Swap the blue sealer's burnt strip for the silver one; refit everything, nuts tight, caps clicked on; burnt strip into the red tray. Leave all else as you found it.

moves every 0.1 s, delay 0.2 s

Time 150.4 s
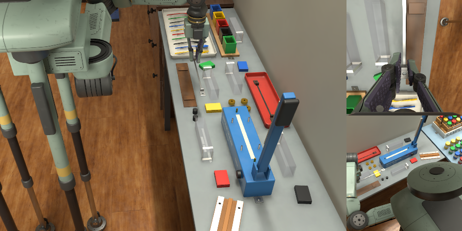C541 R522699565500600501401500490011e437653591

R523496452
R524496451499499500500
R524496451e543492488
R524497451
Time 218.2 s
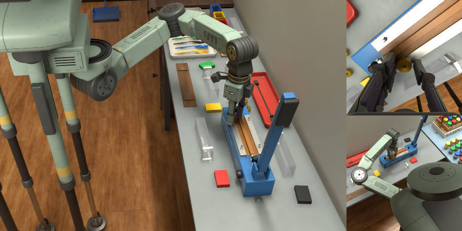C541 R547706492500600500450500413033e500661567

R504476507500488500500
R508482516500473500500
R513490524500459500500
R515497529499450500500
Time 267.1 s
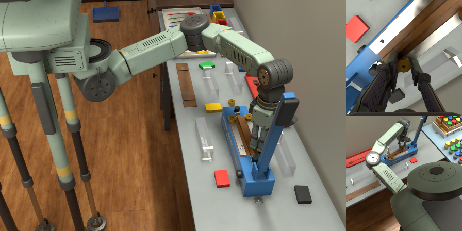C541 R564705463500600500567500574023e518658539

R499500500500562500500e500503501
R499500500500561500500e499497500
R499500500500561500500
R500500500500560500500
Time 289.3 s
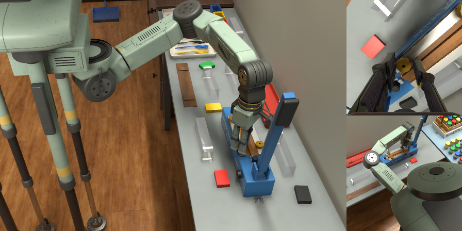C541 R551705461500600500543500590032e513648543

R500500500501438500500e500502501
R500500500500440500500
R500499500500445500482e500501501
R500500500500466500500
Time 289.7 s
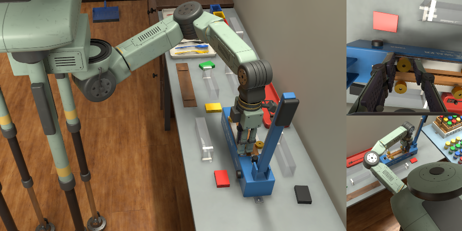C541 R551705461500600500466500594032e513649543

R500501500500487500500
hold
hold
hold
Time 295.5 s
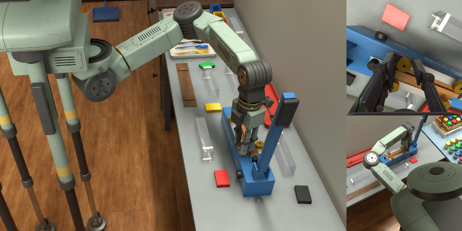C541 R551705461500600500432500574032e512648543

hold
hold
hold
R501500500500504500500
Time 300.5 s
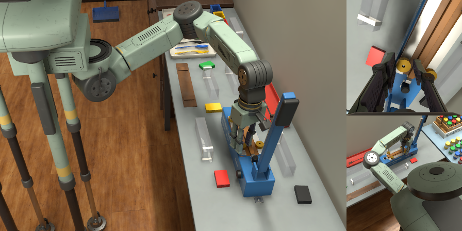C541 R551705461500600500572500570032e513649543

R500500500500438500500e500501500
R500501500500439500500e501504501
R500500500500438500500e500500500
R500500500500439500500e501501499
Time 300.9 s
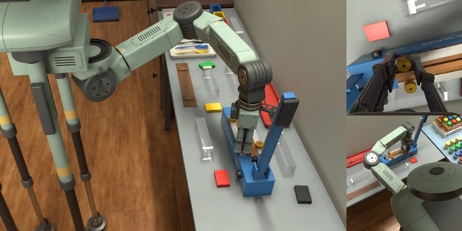C541 R551705461500600500503500600032e513649543

R500500500500444500482e501502500
R500500500500464500500
hold
hold
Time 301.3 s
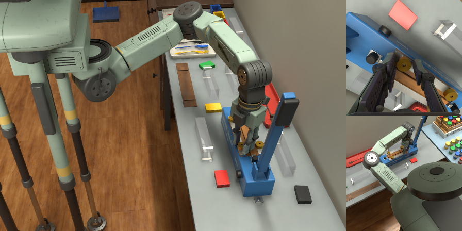C541 R551705461500600500425500566032e513649543

hold
R500500499500500500500
R500500499500503500500
R500500499500521500500
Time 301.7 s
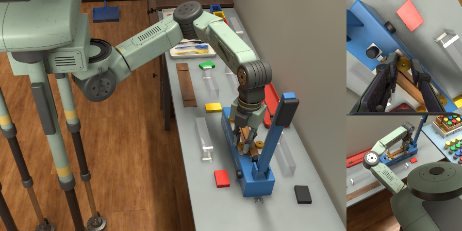C541 R551705461500600500418500557023e513649543

R500500500500542500500
R500500500500555500500e506517500
R500500500500559500500
R500500500500560500500
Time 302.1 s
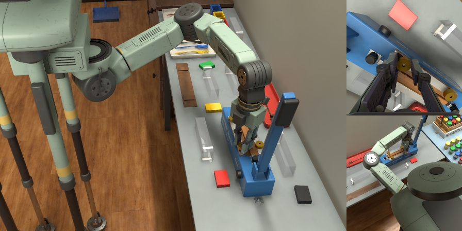C541 R551705461500600500439500579023e514651543

R499500500500561500500
R499500500500561500500
R499500500500562500500e502506499
R499500500500562501500e500500500
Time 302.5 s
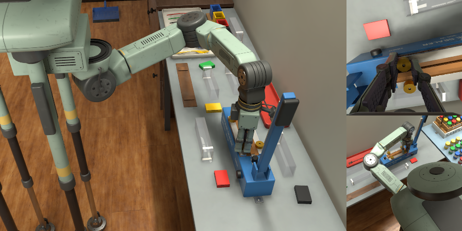C541 R551705461500600500521500598023e516658543

R499500501500560500500
R499500501501560500500e500500500
R499500501501561500500e499496500
R500500501501562500500
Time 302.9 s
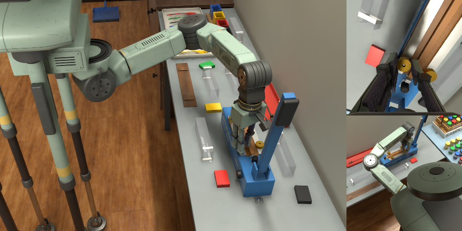C541 R551705461500600499594500534023e516660543

R500500502500561500500e501504500
R500500502500561500500e498495501
R500500502501560500500
R500500502501561500500
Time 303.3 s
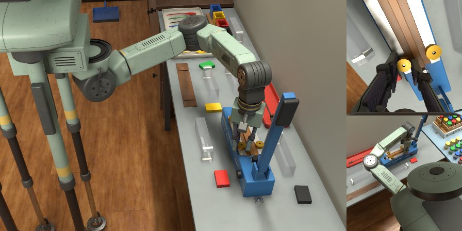C541 R551705461500600499590500456023e517660543

R501500502501562500500e500498499
R501500502500561500500e498495502
R501500501500561499500
R501500501500558499500
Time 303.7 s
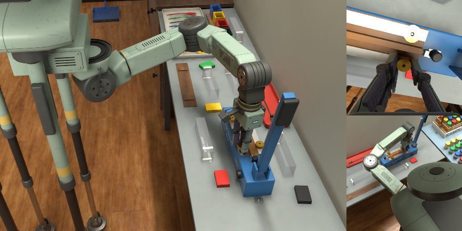C541 R551705461500600500512500401023e516660543

R501500501500551500500
R501500501500532500500
R501500500500514499500
hold
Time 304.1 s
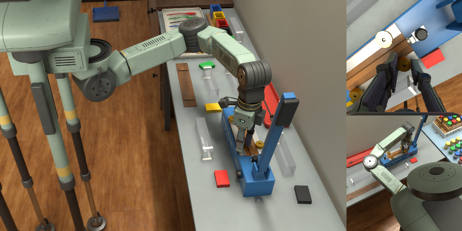C541 R551705461499600500445499416023e517663543

hold
R501500500500501500510
hold
hold
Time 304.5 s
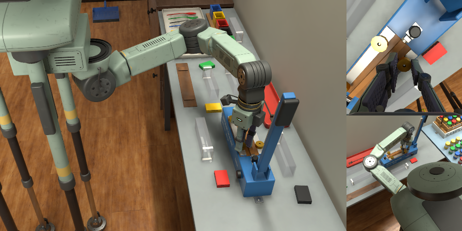C541 R551705461500600500436500423023e517663543

hold
hold
hold
R500495500e498493501
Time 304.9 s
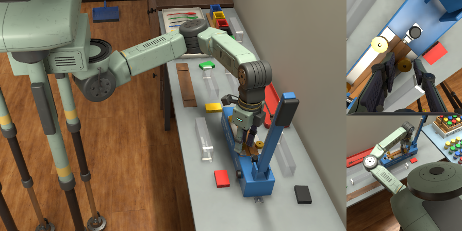C541 R551705461500600500436500423034e517663543

R500490500e497485499
R500482501e495478499
R500476501e495479498
R499472504
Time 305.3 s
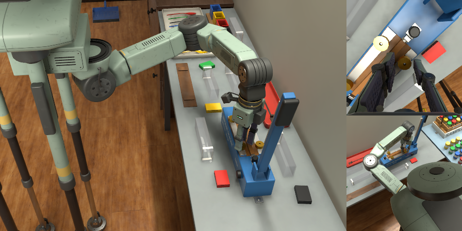C541 R551703461500600500436500423034e517660543

R499471508500500500536
R498468516
R497465521
R498467521
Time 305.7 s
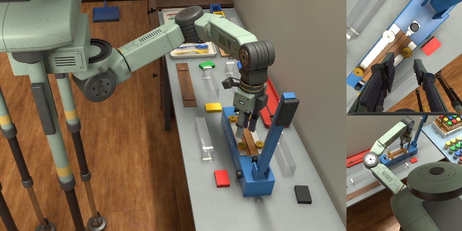C541 R551690464500600499436500423038e514652543

R498472519
R498482513
R499489508
R500495503
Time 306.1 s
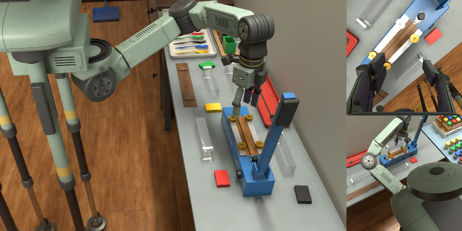C541 R550677472500600499436500423070e510647547

hold
R500500500
hold
hold
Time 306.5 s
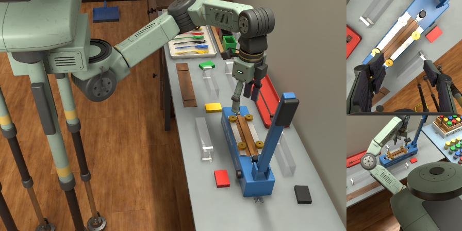C541 R550675474500600500436500423070e509646548

hold
hold
hold
hold
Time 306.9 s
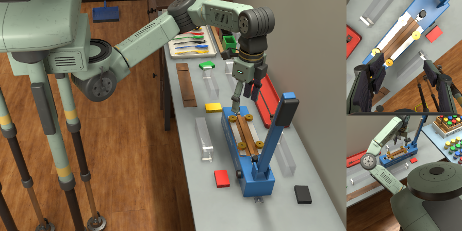C541 R550675474500600500436500423070e509646548

hold
hold
hold
hold
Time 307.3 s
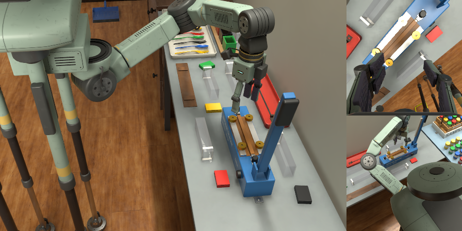C541 R550675474500600500436500423070e509646548

done
